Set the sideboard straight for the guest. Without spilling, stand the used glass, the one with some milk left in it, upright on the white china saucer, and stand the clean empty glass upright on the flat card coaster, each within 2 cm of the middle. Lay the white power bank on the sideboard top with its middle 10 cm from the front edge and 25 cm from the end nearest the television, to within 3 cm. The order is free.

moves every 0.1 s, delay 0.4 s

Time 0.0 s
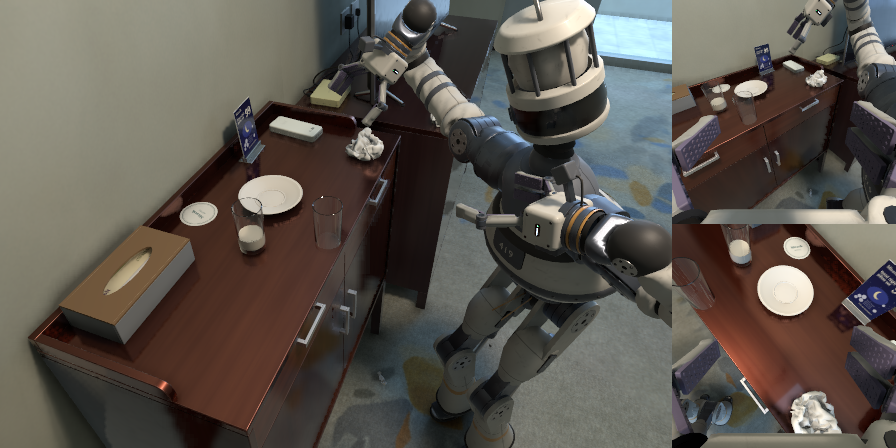C542 R506626494439576478450486586120e548627557 L559617404445528579583506556120e641631324

hold
R499502496500499500500
R498505489499498501500
R497509478497494502500
R496513468495491503500
R495516459494487503500
R495518455492485503500
R495519452491483503500
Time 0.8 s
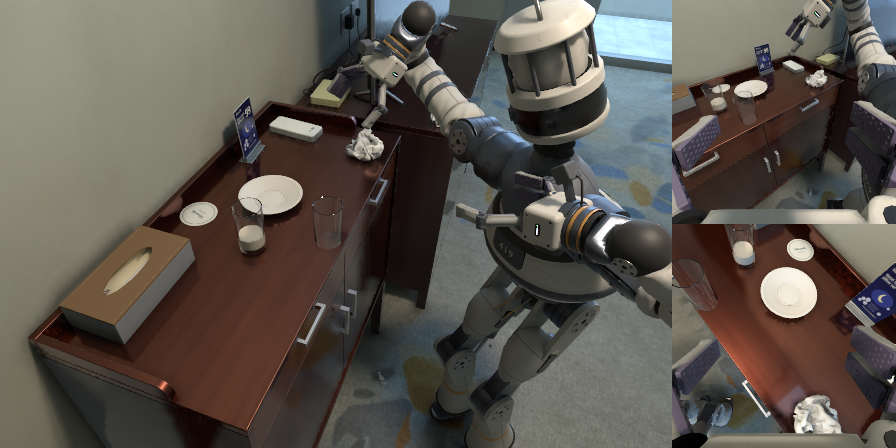C542 R505628490439575474448486584120e547627557 L559617404445528579583506556120e641631324

R496519452490482503500
R496519453489482503500e489511497
R497517457489483502500e488511496
R497515464491486501500e489506495
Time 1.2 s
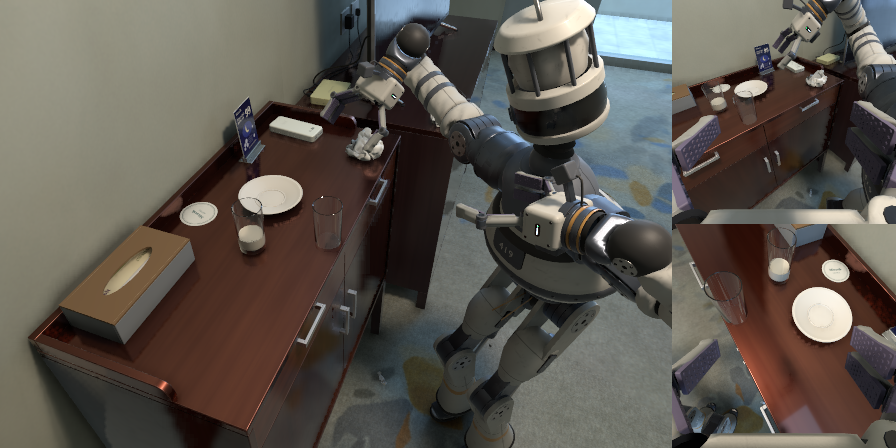C542 R504635472443570457433491574120e545627556 L559617404445528579583506556120e641631324

R497511474494490500500
R499506484496494500500
hold
R500500499
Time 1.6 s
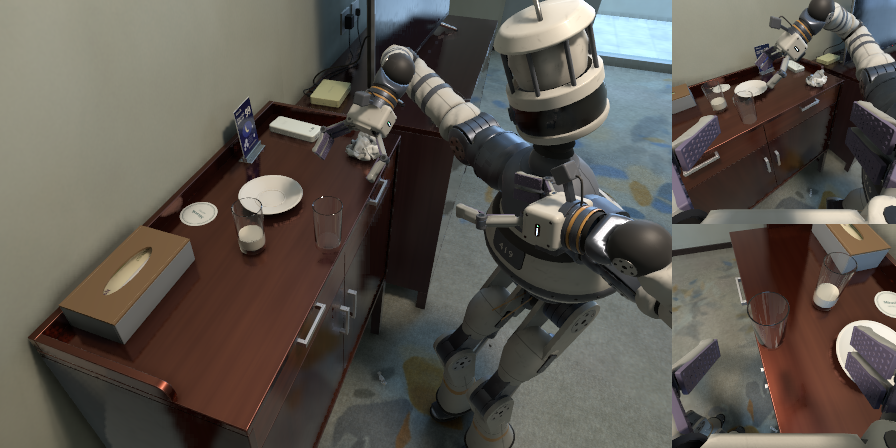C542 R502643454454563437419498558120e540628554 L559617404445528579583506556120e641631324

hold
hold
R498508496500500500491
R495517492500500500483
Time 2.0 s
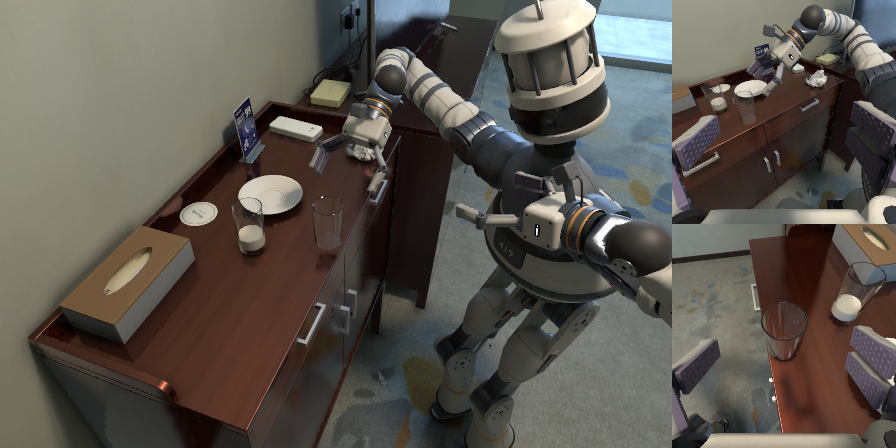C542 R502644450457560433416500554120e539628553 L559618404445528579583506556120e641631324

R490529486e489502494
R487535482500500500474e484501489
R487534480
R488526480499500501480
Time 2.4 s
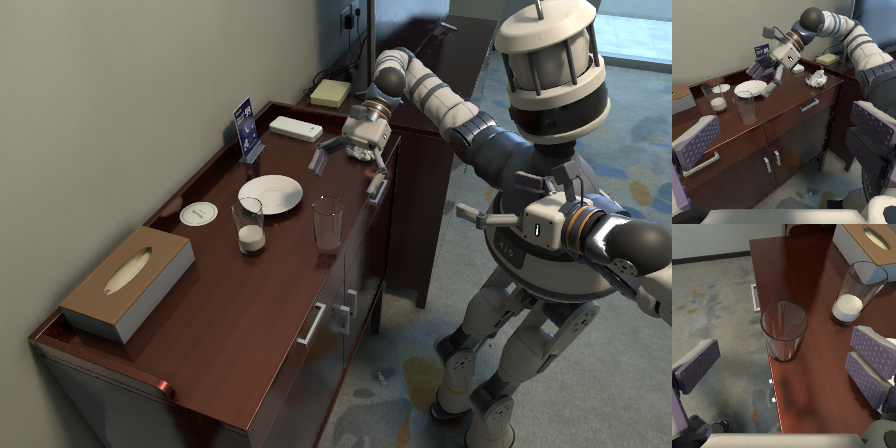C542 R501647449457560433416500554120e538628552 L559617404445528579583506556120e641631324

R490518484
R492511489
R495505494500501500500
hold
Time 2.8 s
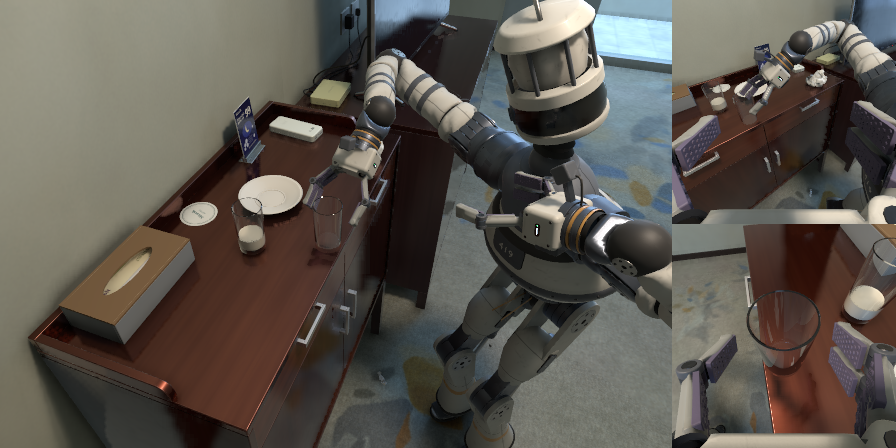C542 R496660441457561433416500554086e532626546 L559617404445528579583506556120e641631324

hold
R500500500500500500460
R500500500500500500460
R500500500500500500460
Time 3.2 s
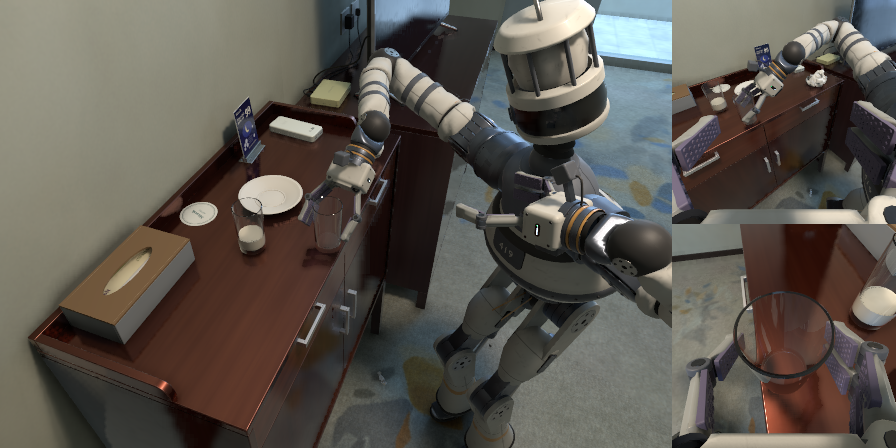C542 R494663438457560433416500554085e529624543 L559617404445528579583506556120e641631324

hold
R500500500500500500460
R500500500500500500460
R500500500500500500490
R500500500500500500490
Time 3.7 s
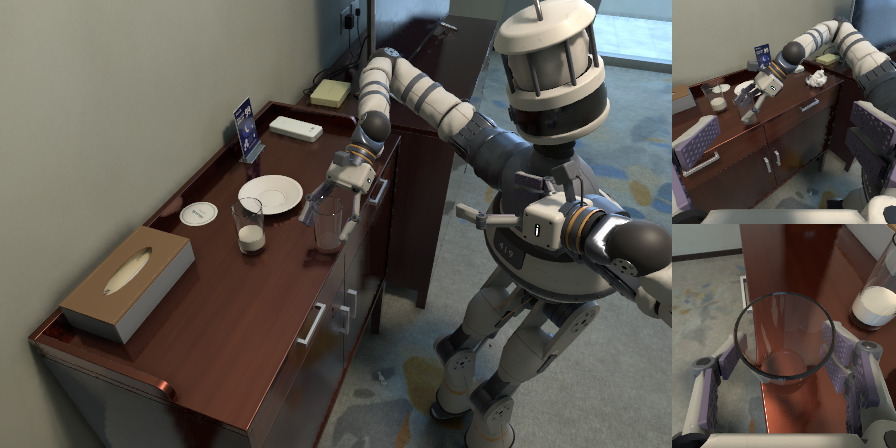C542 R494663438457560433416500554058e529625543 L559617404445528579583506556120e641631324

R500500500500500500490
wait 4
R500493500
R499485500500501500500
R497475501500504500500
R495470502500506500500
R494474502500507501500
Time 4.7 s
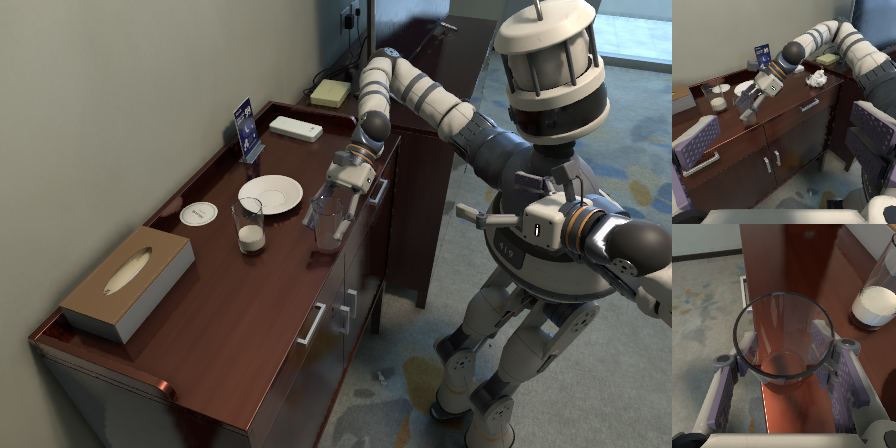C542 R494662438457560433416500554056e529624543 L559618404445528579583506556120e641631324

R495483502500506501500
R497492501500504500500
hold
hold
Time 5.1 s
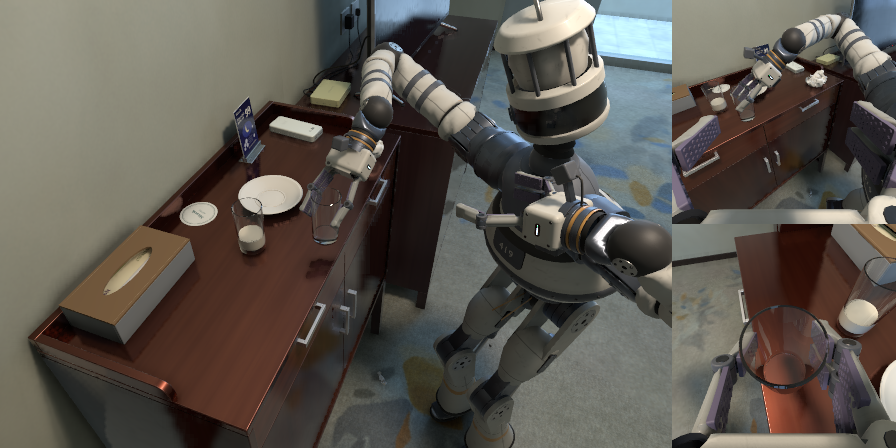C542 R492652438452560436420500560058e530620542 L559617404445528579583506556120e641631324

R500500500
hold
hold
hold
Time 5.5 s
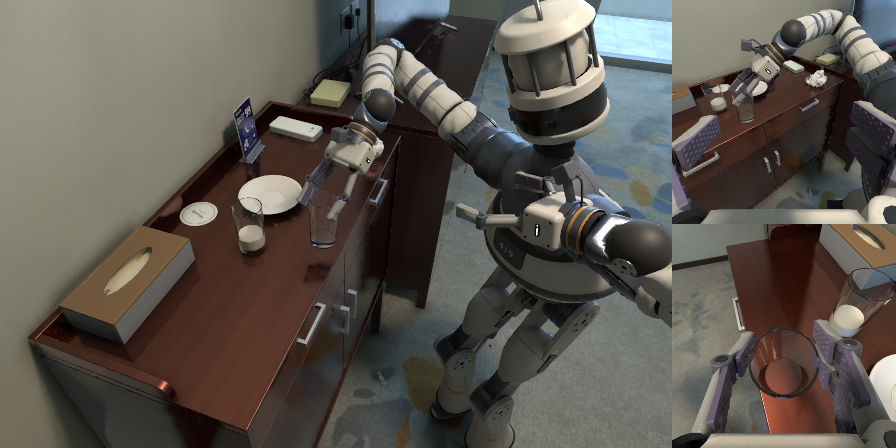C542 R491650439450560438422500563059e530618541 L559617404445528579583506556120e641631324

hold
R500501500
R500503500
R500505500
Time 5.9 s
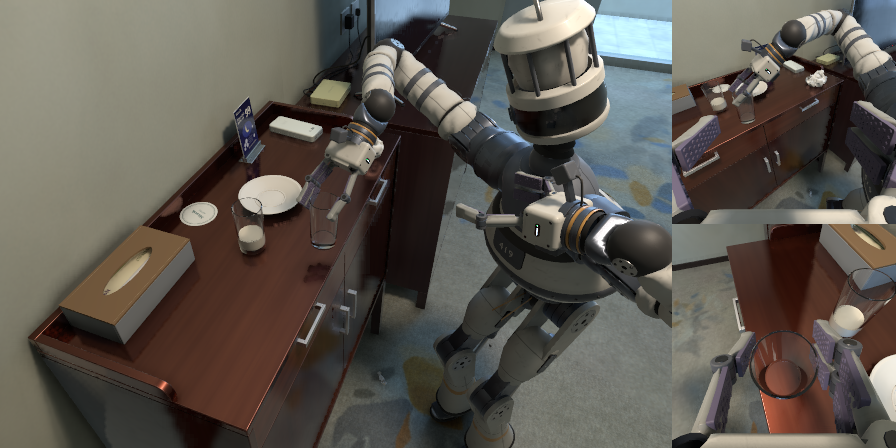C542 R491650439450560438422500563058e530618541 L559617404445528579583506556120e641631324

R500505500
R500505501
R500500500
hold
